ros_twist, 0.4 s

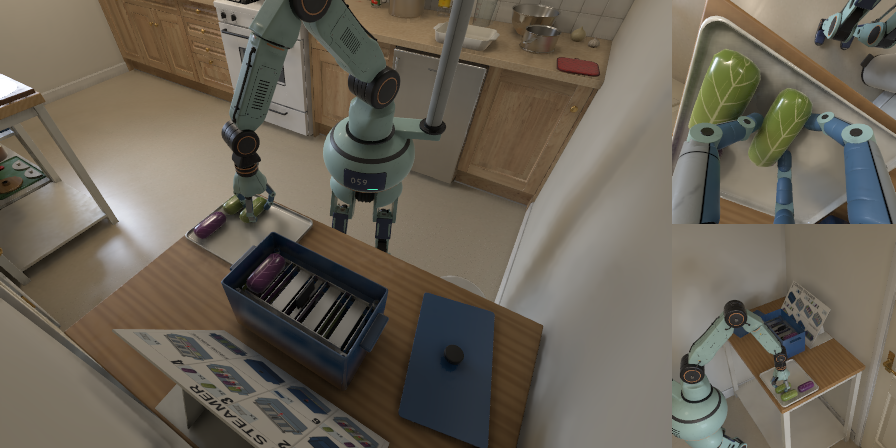R 312 -308 27, -1 -2 -100, 37 93 -3, 51, tips 0 -34 146, 28 17 146, -28 17 146. Base. Camera 1013 41 750, -68 -10 -72, -15 99 0

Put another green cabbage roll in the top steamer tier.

twist: {linear: {x: 0.033, y: 0.020, z: 0.097}, angular: {x: -0.07, y: -0.09, z: 0.00}}
gripper: {position: 0.036}
thumb: {thumb_x: 0.000, thumb_y: 0.000, thumb_z: 0.000}
index: {index_x: 0.000, index_y: 0.000, index_z: 0.000}
middle: {middle_x: 0.000, middle_y: 0.000, middle_z: 0.000}
cmd_vel: {linear: {x: 0.000, y: 0.000}, angular: {z: 0.000}}
